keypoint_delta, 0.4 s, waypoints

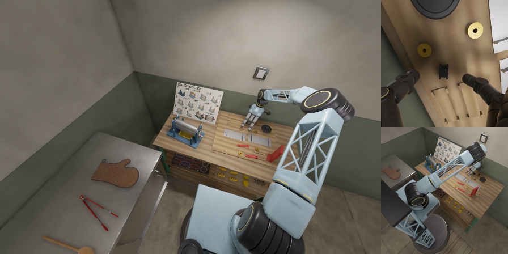R 552 849 751, 0 100 1, -62 0 -78, 82, tips 0 -60 176, 30 124 157, 0 45 175, -30 125 157. Base. Head 17 52. Camera 1775, 1 79 62, 100 -1 0

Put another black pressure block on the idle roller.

R500507501481501477519500519t500515494i500501500m500486485r500500500 E499500
